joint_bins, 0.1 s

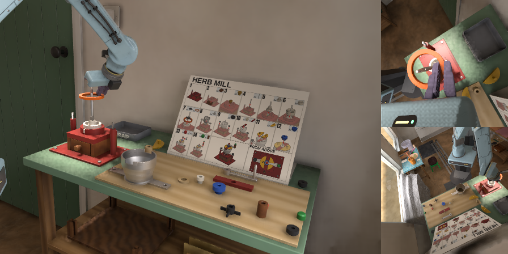R joints -37 38 0 95 36 62 47, 435 440 207, -30 57 -77, 88 47 1, 8. Torso joints 480. Base. Camera 409 -626 429, 29 91 -30, 96 -28 7

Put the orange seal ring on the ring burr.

129 133 130 129 133 123 123 1 128 128 128 128
